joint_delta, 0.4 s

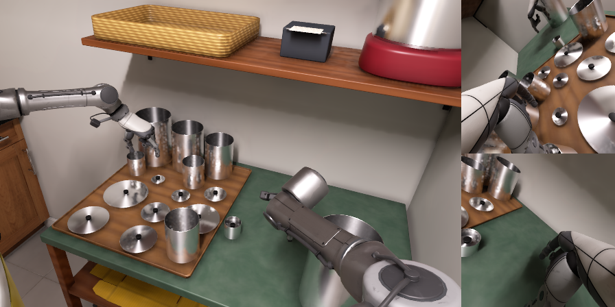R joints 84 34 -90 89 58 -44 54, 738 32 104, 1 0 -100, 82 57 1, 57, tips 10 1 134, 16 101 135, 7 47 80, -11 43 71. L joints 25 88 -28 93 111 -52 -51, 592 572 119, 14 10 -99, -63 77 -1, 53, tips 11 -3 134, 16 -98 135, 7 -47 80, -11 -44 71. Torso joints 749. Base. Camera 153 -344 733, 58 62 -52, 75 -66 5

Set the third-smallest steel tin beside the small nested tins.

R500501500500500500500501t500499500i500500500m500500500r500500501 L508462526365548394326501t499500500i500500500m500500500r500500500 B500500500
